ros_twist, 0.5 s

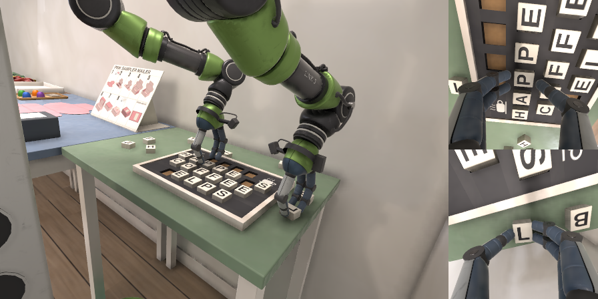R 352 -255 23, 1 0 -100, 100 -4 1, 25, tips 0 -22 145, 12 21 146, -12 21 146. L 351 20 48, 3 0 -100, -99 -13 -3, 41, tips 0 30 145, 12 -28 147, -12 -28 147. Base. Camera -89 -453 296, 69 65 -32, 71 -70 9

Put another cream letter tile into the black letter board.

right_twist: {linear: {x: 0.004, y: 0.033, z: 0.079}, angular: {x: -0.01, y: -0.21, z: -0.16}}
right_gripper: {position: 0.010}
right_thumb: {thumb_x: 0.000, thumb_y: -0.005, thumb_z: 0.003}
right_index: {index_x: 0.000, index_y: 0.001, index_z: 0.001}
right_middle: {middle_x: 0.000, middle_y: 0.001, middle_z: 0.001}
left_twist: {linear: {x: -0.026, y: 0.109, z: 0.027}, angular: {x: -0.02, y: -0.20, z: -1.03}}
left_gripper: {position: 0.045}
left_thumb: {thumb_x: 0.000, thumb_y: 0.002, thumb_z: 0.002}
left_index: {index_x: 0.000, index_y: 0.000, index_z: 0.000}
left_middle: {middle_x: 0.000, middle_y: 0.000, middle_z: 0.000}
cmd_vel: {linear: {x: 0.000, y: 0.000}, angular: {z: 0.000}}
